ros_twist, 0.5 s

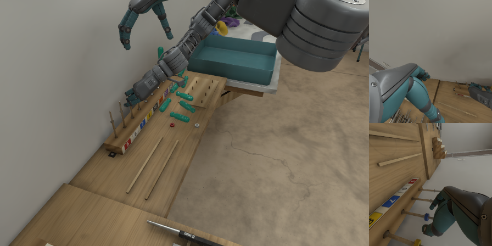R 561 -177 131, 57 -53 -63, 68 73 0, 28, tips 15 17 124, 15 77 126, 6 44 74, -10 40 66. L 515 -7 422, 0 0 -100, -100 0 0, 96, tips 15 12 123, 21 -106 124, 4 -106 125, -13 -107 122. Base. Camera 669 602 667, -30 -70 -65, -92 39 0

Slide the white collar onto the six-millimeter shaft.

right_twist: {linear: {x: -0.196, y: 0.101, z: -0.014}, angular: {x: 0.01, y: 0.01, z: 0.00}}
right_gripper: {position: 0.028}
right_thumb: {thumb_x: 0.000, thumb_y: 0.000, thumb_z: 0.000}
right_index: {index_x: 0.000, index_y: 0.000, index_z: 0.000}
right_middle: {middle_x: 0.000, middle_y: 0.000, middle_z: 0.000}
right_ring: {ring_x: 0.000, ring_y: 0.000, ring_z: 0.000}
left_twist: {linear: {x: 0.000, y: 0.000, z: 0.000}, angular: {x: 0.00, y: 0.00, z: 0.00}}
left_gripper: {position: 0.096}
left_thumb: {thumb_x: 0.000, thumb_y: 0.000, thumb_z: 0.000}
left_index: {index_x: 0.000, index_y: 0.000, index_z: 0.000}
left_middle: {middle_x: 0.000, middle_y: 0.000, middle_z: 0.000}
left_ring: {ring_x: 0.000, ring_y: 0.000, ring_z: 0.000}
cmd_vel: {linear: {x: 0.000, y: 0.000}, angular: {z: 0.000}}
